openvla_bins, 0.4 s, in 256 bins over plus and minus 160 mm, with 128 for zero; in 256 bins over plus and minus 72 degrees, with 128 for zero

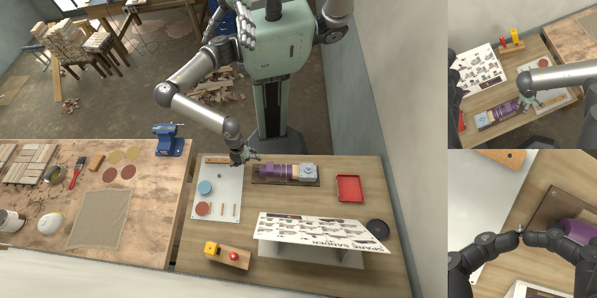R 93 68 1086, 23 46 86, 89 -45 0, 3, tips 0 -12 129, 23 83 143, 0 8 130, -23 81 143. L 5 -303 614, -21 95 23, -78 -31 54, 126, tips 0 76 145, 23 -74 147, 0 -74 147, -23 -74 147. Base. Camera 1087, -21 -48 -85

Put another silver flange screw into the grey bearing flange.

201 141 83 128 128 128 0 128 128 128 128 127 128 128 128 129 128 127 129 128 127 128 128 128 128 255 128 128 128 128 128 128 128 128 128 128 128 128 128 128 128
